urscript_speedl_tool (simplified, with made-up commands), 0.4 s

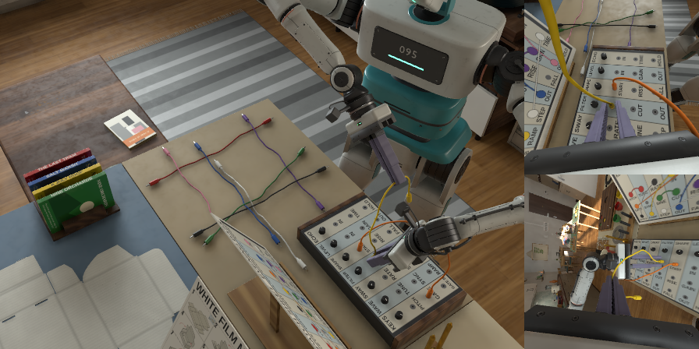R 310 999 879, 45 57 -68, -32 82 48, 2. L 288 1240 824, -38 87 33, 66 1 75, 19. Base. Camera 1325, 0 75 67, 100 0 0

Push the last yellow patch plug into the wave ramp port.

right: speedl(in_tool([0.000, 0.000, 0.000, 0.00, 0.00, 0.00]), a=5)
right: rq_move(255)
left: speedl(in_tool([0.070, -0.001, -0.164, 0.00, 0.00, 0.00]), a=5)
left: rq_move(217)
set_base([0.000, 0.000, 0.000])
